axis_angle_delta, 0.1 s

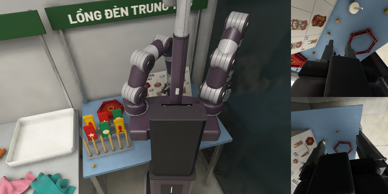R 260 -312 276, 0 0 -100, -93 -38 0, 94. L 334 -17 163, 0 2 -100, -77 -63 -1, 36. Base. Camera -665 77 1140, 72 6 -69, 4 -100 -5

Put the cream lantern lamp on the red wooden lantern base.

right position: 0.0 0.0 0.0
left position: 1.3 -5.2 -0.9; rotation: -1.00 -0.08 -0.02 0.7
